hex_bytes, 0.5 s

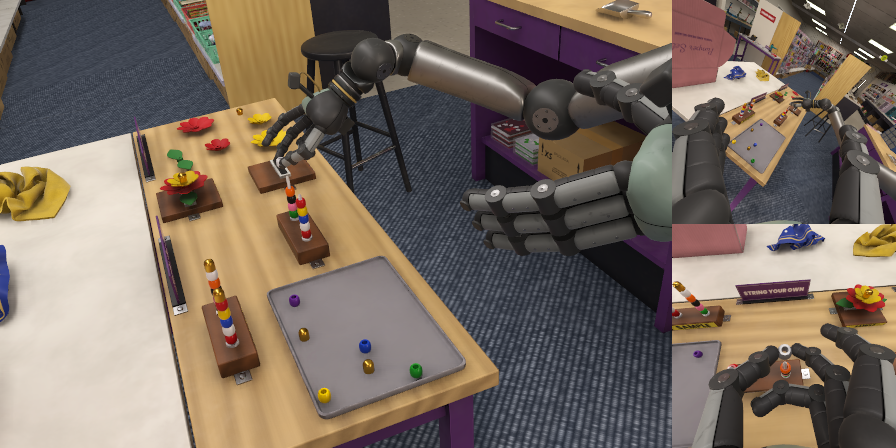R -158 505 1052, -76 61 -22, -30 -3 95, 12, tips 0 -15 144, 23 49 147, 0 16 149, -23 -22 98. L 134 235 449, -63 15 76, 66 -41 63, 126, tips 0 76 145, 23 -74 147, 0 -74 147, -23 -74 147. Base. Camera 668, -7 53 85, 99 12 0

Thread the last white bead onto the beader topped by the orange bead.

6CD7EE888800800800FFF800800800800800800800800800800800800800800800800800800000800800800800800800800800800800800800800800800
